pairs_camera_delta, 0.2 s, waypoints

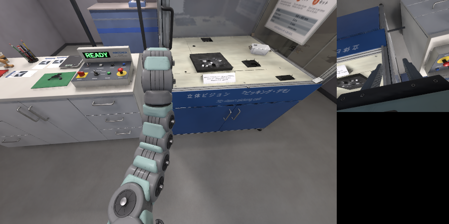R -49 -190 654, -5 1 100, -100 6 -5, 56. Base. Camera 566, 0 -62 -79

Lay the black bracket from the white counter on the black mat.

position x=-1 y=+0 z=+0 | base forward=+10 left=+29 turn_left=-0.1
